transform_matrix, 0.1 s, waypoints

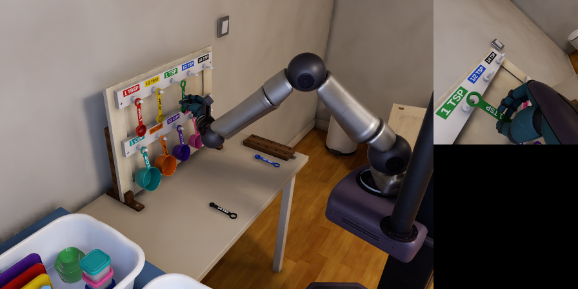R 712 207 331, 99 16 1, 16 -99 1, 10, tips 15 35 124, 24 60 125, 6 60 125, -10 42 59, -22 40 54. Base. Camera -231 987 904, 60 -60 -52, -70 -71 1
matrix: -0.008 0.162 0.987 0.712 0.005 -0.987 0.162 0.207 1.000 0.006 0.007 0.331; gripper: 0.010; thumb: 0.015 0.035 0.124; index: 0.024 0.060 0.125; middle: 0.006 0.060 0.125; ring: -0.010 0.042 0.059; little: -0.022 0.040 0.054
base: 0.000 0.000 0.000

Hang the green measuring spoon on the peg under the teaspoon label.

matrix: -0.007 0.155 0.988 0.736 0.014 -0.988 0.155 0.212 1.000 0.015 0.005 0.331; gripper: 0.000; thumb: 0.016 0.042 0.122; index: 0.023 0.056 0.124; middle: 0.006 0.057 0.124; ring: -0.010 0.041 0.059; little: -0.021 0.040 0.054
